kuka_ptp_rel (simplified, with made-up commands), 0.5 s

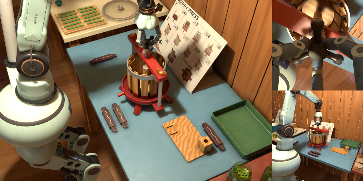R joints 12 4 104 3 62 77, 410 -83 320, 2 1 -100, -2 -100 -1, 23, tips 0 -20 145, 17 10 146, -17 9 146. Torso joints 253. Base. Camera -53 -998 1136, 28 62 -73, 91 -42 -1

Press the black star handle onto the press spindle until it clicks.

PTP_REL {A1 -0.48, A2 0.67, A3 0.98, A4 -0.62, A5 -1.60, A6 0.68}
GRIP(8.0)
